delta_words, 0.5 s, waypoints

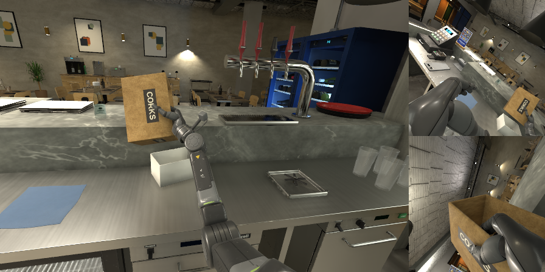R -175 156 708, -91 -41 4, 9 -10 99, 3, tips 16 38 124, 19 60 127, 5 52 125, -12 45 119, -28 52 109. L -337 41 86, 37 31 87, 92 1 -40, 96, tips 15 12 123, 21 -106 124, 4 -106 125, -13 -107 122, -28 -104 102. Camera 1392, 2 35 94, 100 -6 0

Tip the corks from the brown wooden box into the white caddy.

R left 3 down 1 away 8 cw 2 tipleft 5 close 3t492534482i500472486m500496498r500499500l500501500 L right 1 near 1 tipaway 0
